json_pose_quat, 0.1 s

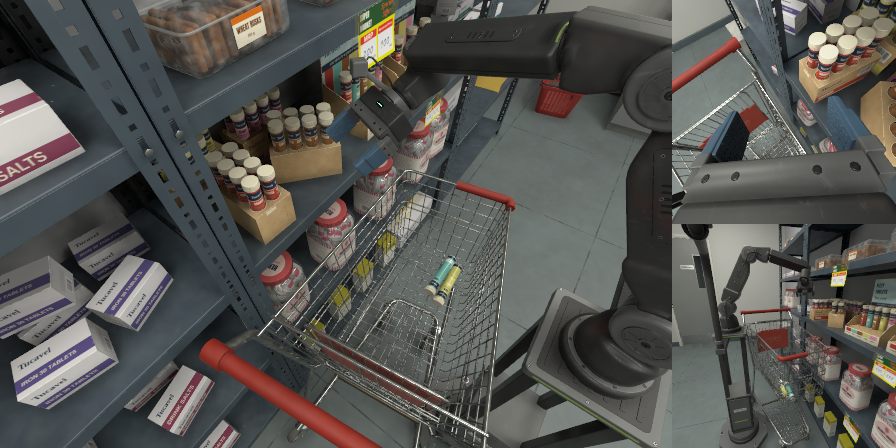R 507 21 1128, 36 77 -52, 91 -41 3, 94. Camera 215 395 1505, 42 -47 -78, -79 -62 -5
{"arm": {"position": [0.507, 0.021, 1.128], "rotation": [0.253, -0.729, -0.480, -0.417], "gripper": 0.094}}

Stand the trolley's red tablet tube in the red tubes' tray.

{"arm": {"position": [0.486, 0.016, 1.129], "rotation": [0.248, -0.738, -0.520, -0.351]}}
